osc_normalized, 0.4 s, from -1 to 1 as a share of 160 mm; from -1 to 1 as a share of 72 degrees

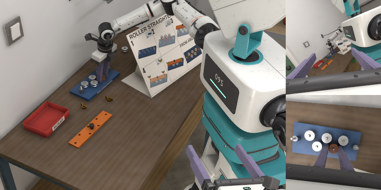R 358 -645 34, 10 -12 -99, -79 -61 0, 33. L 287 242 405, -8 -99 -7, -97 9 -23, 128. Base. Camera 701 837 1157, -27 -73 -63, -94 34 0

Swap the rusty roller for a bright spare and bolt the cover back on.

[0.005, 0.003, 0.122, 0.000, 0.000, 0.000, 0.63, 0.000, 0.000, 0.000, 0.000, 0.000, 0.000, -1.00, 0.000, 0.000, 0.000]
